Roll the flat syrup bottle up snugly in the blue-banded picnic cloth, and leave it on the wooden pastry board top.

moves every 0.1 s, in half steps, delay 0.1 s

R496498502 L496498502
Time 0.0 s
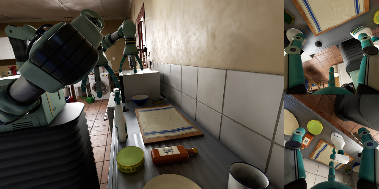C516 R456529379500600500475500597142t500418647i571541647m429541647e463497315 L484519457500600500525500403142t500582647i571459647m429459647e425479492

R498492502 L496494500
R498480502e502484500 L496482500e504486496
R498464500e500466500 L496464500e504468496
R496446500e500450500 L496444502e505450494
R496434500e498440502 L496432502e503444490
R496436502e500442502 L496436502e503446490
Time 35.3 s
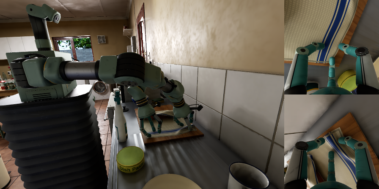C516 R556594414537590523423543452042t500472647i526514646m474514646e489509356 L509594401531593483581464454043t500529647i526486646m473486646e460530475

R489502505t500505500i496499501m504499501 L499504512t500495500i497501501m504500501
R489502505t500505500i496499501m504499501 L497504510t500495500i497501501m504500501
R490502503t500505500i496499501m504499501 L497504510t500495500i497501501m504500501
R490504503t500505500i495498500m504498500 L497504510t500495500i497501501m504500501
R489504505t500505500i495498500m505498500e501502508 L499504512t500495500i496501500m504500500
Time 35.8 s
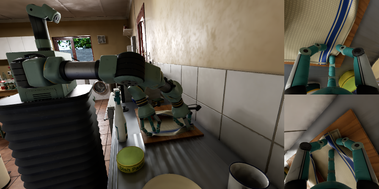C516 R555594415537590523424544452028t500479647i520511647m480511647e489509356 L509594403531593483581464454030t500521647i520489646m478490646e460530476

R489504505t500505500i495498500m505498500e501498510 L499504512t500495500i496501500m504500500
R489502505t500505500i495498500m504499500e501502508 L499504512t500495500i496501501m504500501
R489502505t500505500i495499500m504499500e500504504 L497502512t500495500i497501501m504500501
R489502505t500505500i495499500m504499500e501508506 L497502510t500495500i497501501m504500501
R489500505t500505500i496499500m504499501e501506506 L497502510t500495500i497501501m504500501
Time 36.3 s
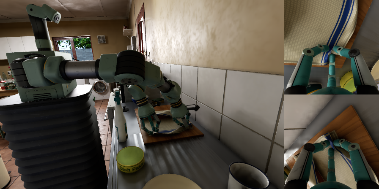C516 R553594416537590523424544453013t500487647i513506646m486507646e489508356 L509595405531593483581464454015t500513647i514492646m484493646e460530478

R489498505t500505500i496499501m503499501e501504506 L499500510t500495500i497501501m504500501
R489500505t500505500i496498501m504499501e501506506 L499502512t500495500i496501501m504500501
R489498505t500506499i496498500m504499500e501502506 L497500512t500495500i496502500m505500500
R489500505t500507499i494498500m505498500 L497500512t500495500i496502500m505501500
R489502507t500503498i497500499m506497499 L499502512t500494499i495502500m506501500
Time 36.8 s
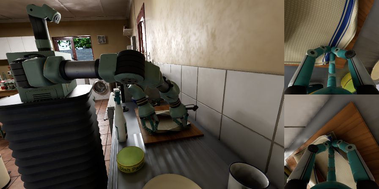C516 R552594416537590523424544453004t500491648i509504648m490505647e489507356 L509595406532593483581464454003t500507647i509495647m488495647e460530480

Lt500498499i495503500m502499500
R491502505m506497499 Li495503499
Rm506497499 Li494504499
Rm506497499 L497500506t500492497i494503497m508502497
R495488506t500507496i490497495m508496495 L491490507t500487494i489506492m514505493
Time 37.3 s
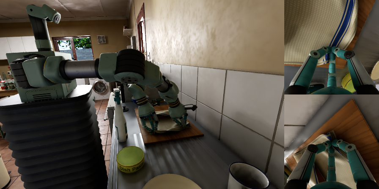C516 R551594417537590523424544453001t500491648i510503648m494503648e489507356 L509594407532593483581464454001t500508648i505497648m488496647e460530481

R497476510t500512494i484493491m513493491 L485478511t500483490i483509487m520509488
R497464514t500516491i478490487m518490486 L481466512t500483490m520510488
R496460516i479490487 L479460514i483511487
R494458516 L479458514
R496460516 L481462512
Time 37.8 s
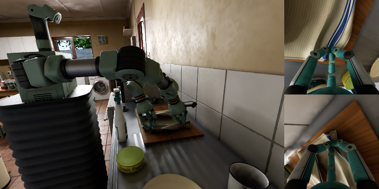C516 R551590419537590522423543452000t500493647i510504648m495502647e489504357 L507590409532593483581464454000t500506648i505496647m489495647e461528484

R497472510 L487474509
L493486505
hold
hold
hold
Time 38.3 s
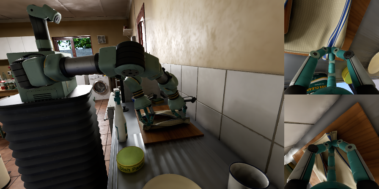C516 R551586420537590523423543452000t500493647i510504648m495502647e489501357 L505586411531593483581464454000t500506648i505496647m489495647e461524487

R496496502
hold
R496496504 L494496501
R495496506
hold
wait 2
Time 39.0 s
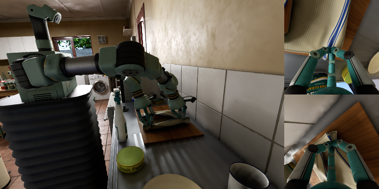C516 R551585421537590523423543452000t500493647i510504648m495502647e489501358 L505586411531593483581464454000t500506648i505496647m489495647e461524487

R496498502
hold
hold
hold
hold
R496496502
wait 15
R495492506502500500500 L495490506500498500500
R493468527506504501500 L493460529500492500500
R491440551512508503500 L488426557502486500500
R488424577516512504500 L485408585502480500500
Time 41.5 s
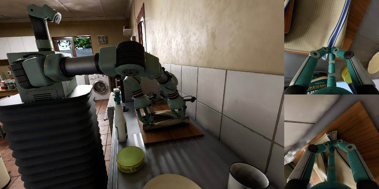C516 R551584422537590524423544453000t500493647i510504648m495502647e489501358 L504584412531593484582464455000t500506648i504496647m489495647e461523488

R485428591520512506500 L484412603504474500500
R484444601523516506500 L483430615506466503500
R484462601527518509500 L482450621506460503500
R484484597531520509500 L482480619506456503500
R485502591533520509500 L483506615508454503500
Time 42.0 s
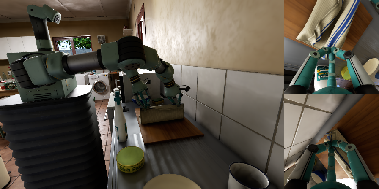C516 R549571441536587533417546469000t500493647i510504647m495502647e489497366 L502568434534594493590466473000t500506648i504496647m489495647e458510504

R485526585533522509500 L483538607508454503500
R488542579533520509500e502562542 L486560597508456503500
R487558569529518507500 L488576581506464503500
R490562557524514504500 L489578565504472500500
R489560547516510504500 L491572549504482500500
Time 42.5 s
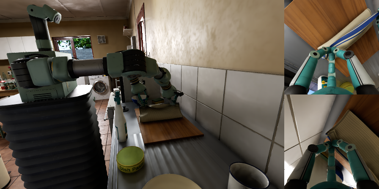C516 R547577460536580548411544493000t500493647i510503647m495502647e490507374 L499576457532595508595468502000t500506648i504496647m490495647e453513517

R492550535510506503500 L492562537502490500500
R492530523506504501500 L496540524502494500500
R495512510
hold
hold
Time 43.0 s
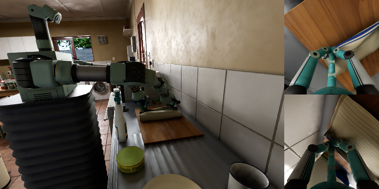C516 R546587468537577552410543501000t500493647i510503647m495502647e489516380 L498588465530594512594468510000t500506648i504496647m490495647e450520520

hold
hold
hold
R496498498 L500496498
hold
hold
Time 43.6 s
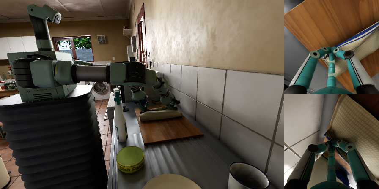C516 R546587468537577552410543501000t500493647i510503647m495502647e489516380 L498588465530594513594468510000t500506648i504496647m490495647e450520520

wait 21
R496496498t500514492i480491488m517491488 Lt500486492i484510489m518510489
R496494498t500497499i496500497m501500497 L498496498t500505500i502500498m501500498
Rt500467502i523516502m472517502 L498494498t500540504i534482504m472483503
R496492500t500455501i536523501m460524501 L498492498t500560500i552471500m458475501
R494488499t500455499i537523500m457526499 L496488500m458476500
R494484499i530518496m472516497 L496484500t500529495i530483496m471483497
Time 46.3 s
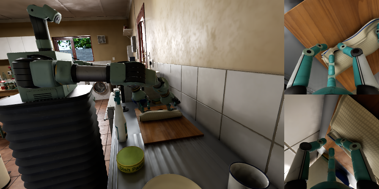C516 R546586468537577552410543501044t500466649i525514649m476514649e489516380 L498588465530594513594468510056t500539652i529483651m470483650e450520520

R494480497i522513495 L496478500t500510497m485491497
R494474497i517510495 L498472498m493496498
R496462498 L498462498
R496452498i506504498 L498454500
R496446498i501501500 L498448500
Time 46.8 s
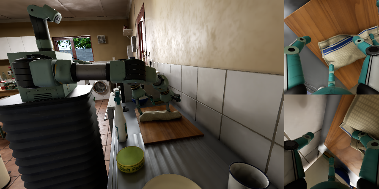C516 R546582468537577552410543501109t500440647i559534644m448530646e490513379 L498583465531594512594468510119t500568647i558466647m441466647e451517520

R494444495i494497502 L498450498500504500500
R497436486i492495503 L505462492500516502500
R497430468498500500500i493496502 L511480489500532504500
R494434435490502501500 L516492485500542504500
R487446404484502502500i498499501 L516496483500546504500
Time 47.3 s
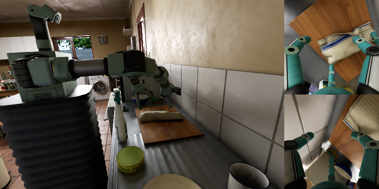C516 R546570466537577552410543501105t500440646i554531646m448530646e490505375 L499575464531595510595469502120t500568647i559466647m441466647e451511521

R482462380476504504500e493438429 L516496483500548504500
R477472369474504503500e489440427 L518496484500548504500e502508496
R477478365471504505500e485444430 L518496484500548504500
R475482363469504505500e481448432 L518498484500546504500
R477482363469506505500 L518496484500546504500
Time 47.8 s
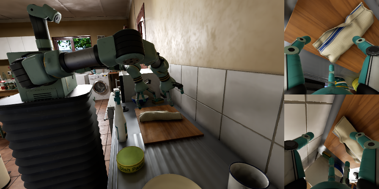C516 R543562441537585538409541497104t500440646i552530647m448530646e488491359 L503574460529596499591473469120t500568647i559466647m441466647e451511521

R477480363469506505500 L518496486500546504500
R477480363469506505500 L518496486500548504500
R477482363469504505500 L518496484500548504500
R477482363470504503500 L518496484500548504500
R479482371472504503500e474484443 L516496483502546504500
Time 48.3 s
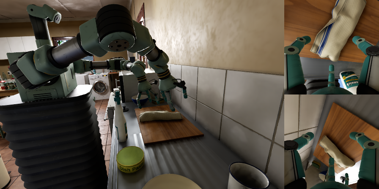C516 R538558410535592517408537492104t500440646i552530647m448530646e482481343 L508574456523597490575476439120t500568647i559466647m441466647e452511519

R483486410480504502500e484494462 L518496486500546504500
L518496484500548504500
L518496486500548504500
L518498486500548504500
L518496486500546504500
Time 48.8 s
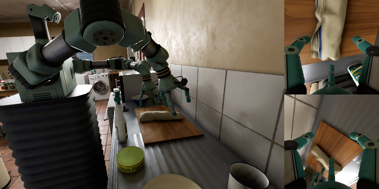C516 R536556392534594504407535489104t500440646i552530647m448530646e478478334 L512574452515597483550478416120t500568647i559466647m441466647e455509514

L518496486500546504500
L516496483500548504500
L516496485500546504500
L509496489500532502500
hold
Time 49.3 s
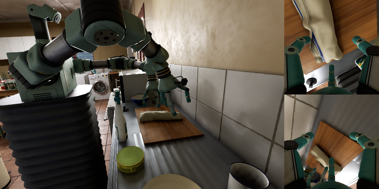C516 R536556392534594504407534489104t500440646i552530647m448530646e478478334 L516574449505598480518479404120t500568647i559466647m441466647e458508505

hold
hold
hold
hold
hold
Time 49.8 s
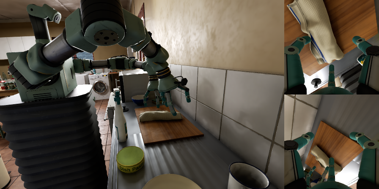C516 R536556393534594504407534489104t500440646i552530647m448530646e478478335 L517574448503598480511479403120t500568647i559466647m441466647e459508503

hold
L496498504
hold
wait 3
L496518498496512500500
L496538496492524499500
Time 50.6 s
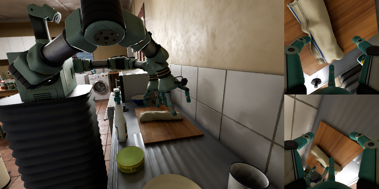C516 R536556393534594504407534489104t500440646i552530647m448530646e478478335 L516574448503598480511479403120t500568647i559466647m441466647e459508504

L496550502490528501500
L497544510488522499500
L498532520488514499500
L497526528486506499500
L497522530486502501500
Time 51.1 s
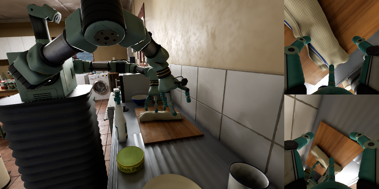C516 R536557392534594504407534489104t500440646i552530647m448530646e478478335 L517583449499596472496472404120t500568647i559466647m441466647e458515504

L497524532486500501500
L499524534488500501500
L498522538488500501500
L500516542
L500512540494500499500
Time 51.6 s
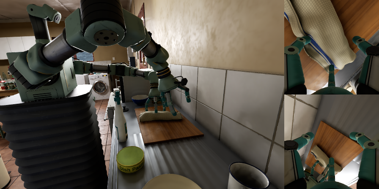C516 R536556393534594504407534489104t500440646i552530647m448530646e478478334 L517589456498593463496462407120t500568647i559466647m441466647e455521509

L501506512502500498500
L502504482510498499500
L502502460520500498500
L500504458526500499500
L499506468534500499500
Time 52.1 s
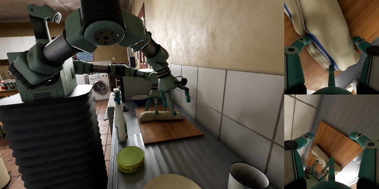C516 R536556393534594504407534489104t500440646i552530647m448530646e478478334 L518591456499595468496468405120t500568647i559466647m441466647e456522508

L496510478540500498500
L497510486542500498500
L495510489540500498500
L496504496528500497500
L496502500516500498500
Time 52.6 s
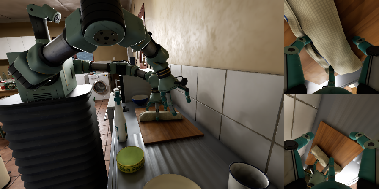C516 R536556393534594504407534489104t500440646i552530647m448530646e478478335 L518594452500600496495496400120t500568647i559466647m441466647e461517494

L496498502
hold
hold
hold
Lt500489500i492504500m509505500
Lt500474502i489506501m512507501
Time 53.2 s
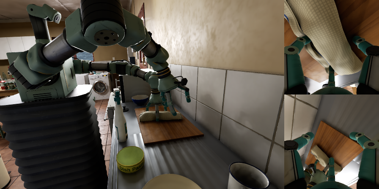C516 R536556393534594504407534489104t500440646i552530647m448530646e478478335 L518594452501600501495501400120t500568647i559466647m441466647e461516491

Lt500475501i489506500m511506500
Lt500475499i492505500m507505500
Lt500480498
Lt500482498
Lt500476496
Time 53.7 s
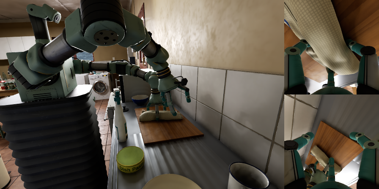C516 R536556392534594504407534489104t500440646i552530647m448530646e478478335 L518594451501600500495501400094t500548649i548468647m451468647e461516491

Lt500472494i497507500
Lt500472494
Lt500472493
Lt500472493
hold
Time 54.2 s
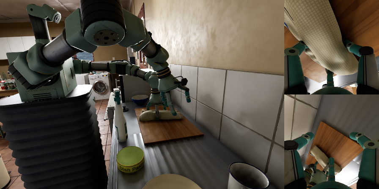C516 R536556392534594504407534489104t500440646i552530647m448530646e478478335 L518594452501600500495500400094t500543648i548463646m451463646e461516491

hold
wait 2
L496486502500500500500
L496472498496498500500
L500460484484496498500
L501454470472492499500
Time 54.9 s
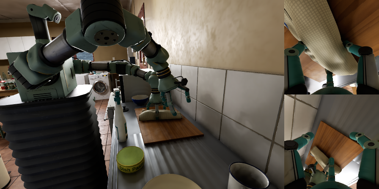C516 R536557393534594504407534489104t500440646i552530647m448530646e478478335 L518593452500600500496500400094t500541648i548461646m451462646e461515491

L500452462462492498500
L500452458460490498500
L500452458458490498500
L500454456458490498500
L502454458458490498500
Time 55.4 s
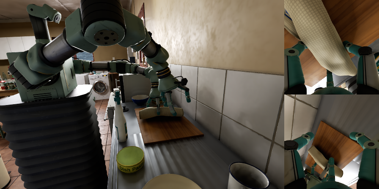C516 R536556393534594504407534489104t500440646i552530647m448530646e478478335 L519584443502597475502475403094t500541648i548461646m451461646e460515498

L502456458458490498500
L502456458458490498500
L500458460460490498500
L499470474472494499500
L497482488
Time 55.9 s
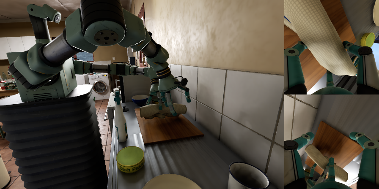C516 R536556393534594504407534489104t500440646i552530647m448530646e478478334 L520575432506585447508447416094t500541648i548460646m451461646e458521503

hold
hold
hold
hold
hold
